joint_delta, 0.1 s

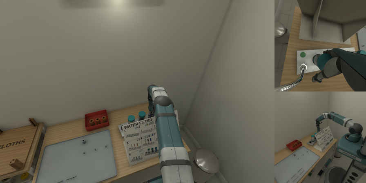R joints 18 74 47 59 -159, 705 -233 134, 47 -38 -80, -62 50 -60, 96, tips 12 20 128, 25 130 111, 4 145 110. Torso joints 756. Base. Camera 22 146 940, 74 -25 -62, -32 -95 0

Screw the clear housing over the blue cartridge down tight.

R500501503497418500t499500500i500503497m500499500 B500500500
